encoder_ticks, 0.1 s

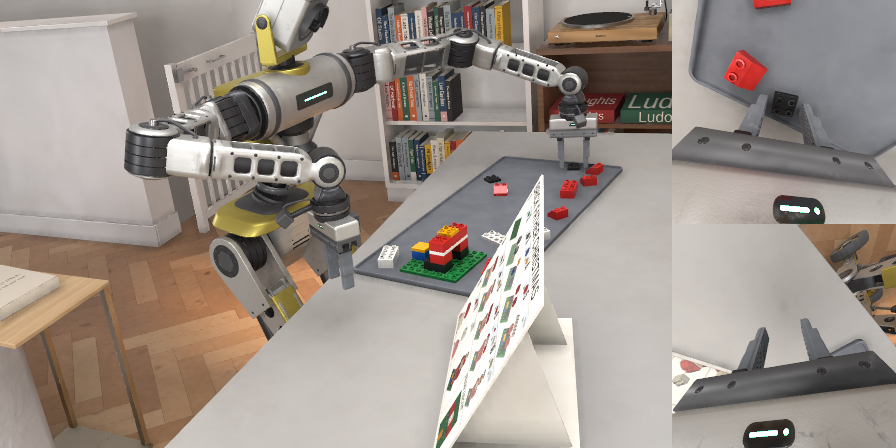R joints 113 66 -124 120 -89 74 -16, 371 -285 82, 0 0 -100, -92 40 0, 46. L joints 91 69 -113 61 101 -71 -78, 440 560 20, 0 0 -100, -93 -37 0, 46. Torso joints 352. Base. Camera 1234 -1235 717, -62 69 -38, 77 62 -13
3333,2799,637,3411,1041,2893,1871,46,3082,2831,762,2742,3200,1241,1156,46,352,0,0,2048

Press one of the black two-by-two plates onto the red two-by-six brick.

3333,2799,637,3411,1041,2894,1871,46,3079,2830,763,2738,3201,1243,1154,46,352,0,0,2048
